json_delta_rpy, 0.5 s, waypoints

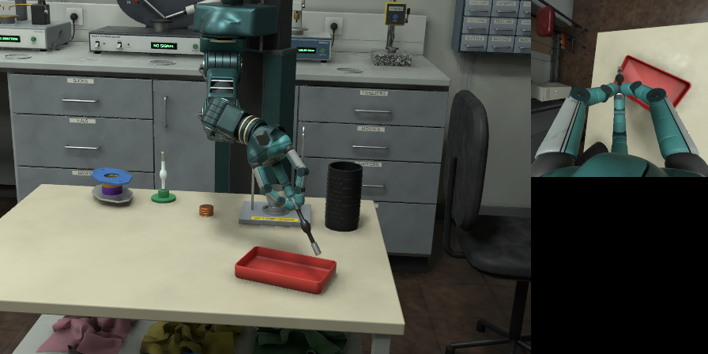R 635 498 153, 19 60 -77, 1 -79 -61, 5, tips 0 -11 151, 9 5 152, -10 6 152. Base. Camera 1801 1032 602, -85 -44 -30, -46 88 3

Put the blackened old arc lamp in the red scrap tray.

{"arm": {"position": {"x": -0.7, "y": 0.3, "z": -17.6}, "grip": 0.16, "thumb": {"thumb_x": 0.0, "thumb_y": 23.6, "thumb_z": -15.6}, "index": {"index_x": -29.8, "index_y": -16.9, "index_z": -25.7}, "middle": {"middle_x": 30.4, "middle_y": -17.7, "middle_z": -26.2}}}
